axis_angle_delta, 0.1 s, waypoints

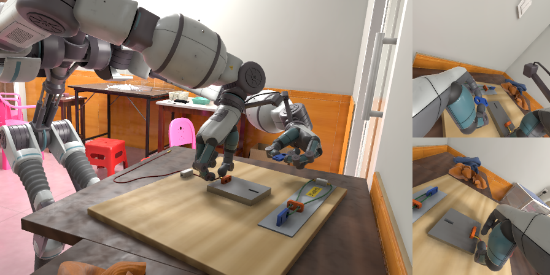R 804 -12 807, 2 -1 -100, 1 -100 1, 8, tips 24 38 134, 26 79 136, 9 54 92. L 896 118 847, -14 -92 -37, -99 14 0, 8, tips 25 -37 133, 27 -74 135, 9 -56 78. Base. Camera 1256 -577 1078, -63 74 -24, 75 66 6

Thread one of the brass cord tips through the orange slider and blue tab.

right position: -1.6 -0.3 -1.1; rotation: -0.06 0.89 0.45 0.8; gripper: 0.8; thumb: 0.0 0.1 -0.1; index: 0.0 0.0 -0.1; middle: 0.0 0.0 0.0
left position: 0.0 0.0 0.0; rotation: 0.99 0.08 -0.06 0.4; gripper: 0.0; thumb: 0.0 -0.5 -0.2; index: 0.1 0.6 -0.2; middle: 0.0 0.1 0.0
base: 0.0 0.0 0.0
